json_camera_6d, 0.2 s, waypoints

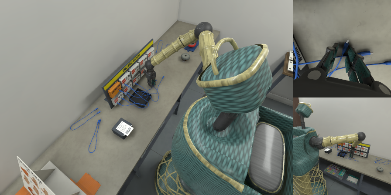R 52 -133 1447, 11 65 75, 79 -52 34, 30. Base. Camera 1912, -4 -59 -81
{"arm": {"position": [0.052, -0.133, 1.447], "rotation": [-0.608, -0.553, 0.569, 0.786, -0.519, 0.335], "gripper": 0.030}, "base": [0.000, 0.000, 0.000]}

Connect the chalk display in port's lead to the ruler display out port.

{"arm": {"position": [0.052, -0.133, 1.447], "rotation": [-0.608, -0.554, 0.569, 0.786, -0.519, 0.335], "gripper": 0.030}, "base": [0.000, 0.000, 0.000]}
